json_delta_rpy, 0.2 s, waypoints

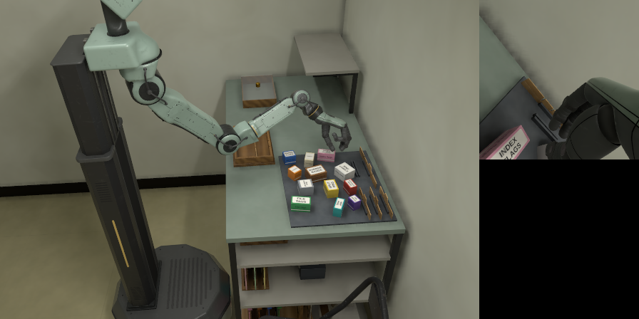R 789 120 100, 11 -37 -92, 99 -4 14, 17, tips 20 38 149, 31 74 150, 8 73 150, -13 48 80. Base. Camera 359 -1313 1178, 1 79 -61, 100 -5 -5

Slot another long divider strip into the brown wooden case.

{"arm": {"position": {"x": 87.1, "y": -54.8, "z": 0.0}, "rotation": {"roll": -2.6, "pitch": -1.0, "yaw": 0.3}, "grip": 0.15, "thumb": {"thumb_x": -0.2, "thumb_y": -0.7, "thumb_z": 0.0}, "index": {"index_x": 0.1, "index_y": 0.2, "index_z": 0.2}, "middle": {"middle_x": 0.0, "middle_y": -0.1, "middle_z": 0.0}, "ring": {"ring_x": 0.0, "ring_y": 0.0, "ring_z": 0.1}}}
